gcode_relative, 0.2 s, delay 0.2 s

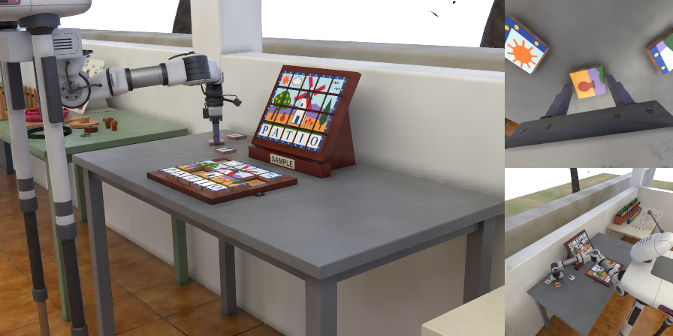R 813 122 23, 0 -1 -100, -53 -85 1, 65. Base. Camera -465 -1823 512, 58 78 -25, 80 -60 -3

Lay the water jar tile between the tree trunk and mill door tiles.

G91 G1 X0.0 Y0.0 Z0.0 A0.0 B0.0 C0.0 S51.1
